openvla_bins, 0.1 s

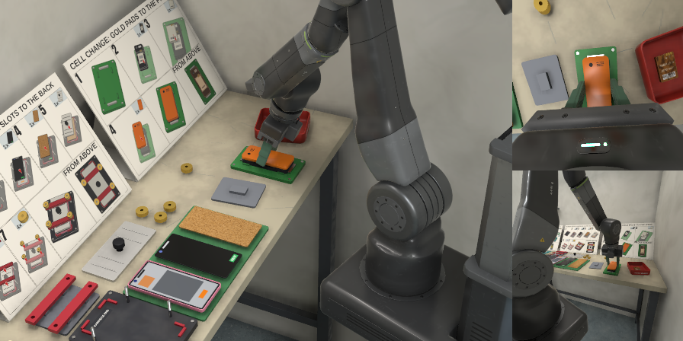R 25 -39 1892, -27 68 68, 43 -55 72, 47. Camera 1144, -3 -80 -60

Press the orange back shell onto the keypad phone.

128 129 129 128 128 128 85
